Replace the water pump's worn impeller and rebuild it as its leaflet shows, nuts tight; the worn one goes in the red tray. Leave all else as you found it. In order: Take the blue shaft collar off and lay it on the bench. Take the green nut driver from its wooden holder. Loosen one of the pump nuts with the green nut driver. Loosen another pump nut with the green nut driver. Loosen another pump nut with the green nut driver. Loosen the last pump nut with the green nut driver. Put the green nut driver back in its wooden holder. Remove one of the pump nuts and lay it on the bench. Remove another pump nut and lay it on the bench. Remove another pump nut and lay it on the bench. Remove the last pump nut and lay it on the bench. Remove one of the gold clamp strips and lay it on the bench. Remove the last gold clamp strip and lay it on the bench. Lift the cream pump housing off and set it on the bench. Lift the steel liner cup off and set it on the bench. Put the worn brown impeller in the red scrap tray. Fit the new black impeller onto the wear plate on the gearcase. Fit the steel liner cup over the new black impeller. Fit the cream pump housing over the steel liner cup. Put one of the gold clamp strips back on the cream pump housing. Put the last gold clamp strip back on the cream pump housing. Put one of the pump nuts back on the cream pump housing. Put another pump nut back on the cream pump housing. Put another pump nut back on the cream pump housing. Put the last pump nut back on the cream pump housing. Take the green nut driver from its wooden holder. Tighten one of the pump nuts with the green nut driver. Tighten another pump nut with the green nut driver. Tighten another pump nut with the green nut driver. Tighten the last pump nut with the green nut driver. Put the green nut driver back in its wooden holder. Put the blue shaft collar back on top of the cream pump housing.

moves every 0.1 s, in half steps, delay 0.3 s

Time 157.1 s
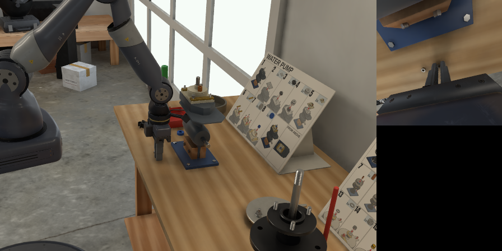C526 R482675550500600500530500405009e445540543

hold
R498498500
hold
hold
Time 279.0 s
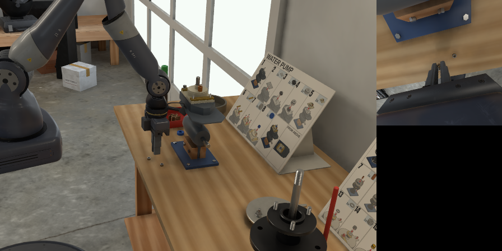C526 R479668549500600500542500409009e439534542

R514382496500408502500
R536384498500408502500
R559392501500410502500
R576398505500408500500
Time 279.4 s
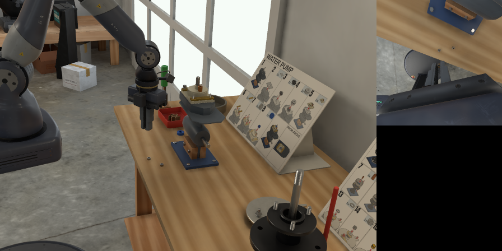C526 R473644547500600500589500454009e419520538

R590412508502406500500
R599426511502408500500
R611444511500408500500
R615464513500408500500
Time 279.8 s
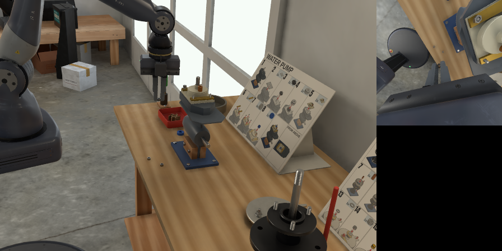C526 R484620547500600500598500520009e413517537

R607494512502406500500
R589522511502410500500
R558544507502422500500
R529548504502440498500
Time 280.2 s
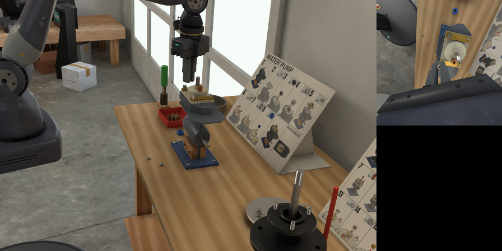C526 R506607550499600500563501578009e426524538

R510532500502466498500
hold
hold
hold
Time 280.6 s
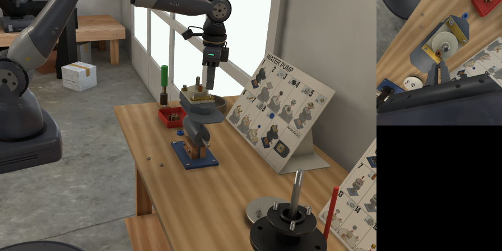C526 R520615551499600500510500599009e439533540

R498502498
R498504498
R498506498
R498508498
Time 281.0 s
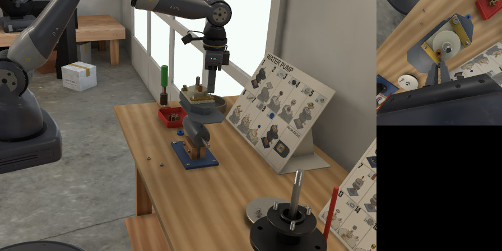C526 R520616551500600500505500600009e439534540

R498508498
R500506500
R500504500
R498502498500502500500
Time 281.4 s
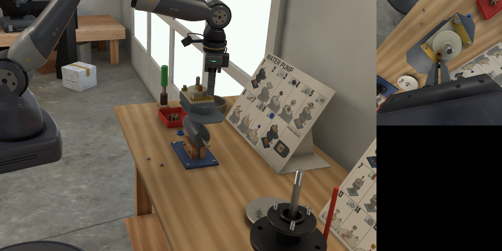C526 R520618551500600500505500600009e440534540

R500502498500518498500
R498502500498536498500
R498502500498552500500
R498500500500566500500
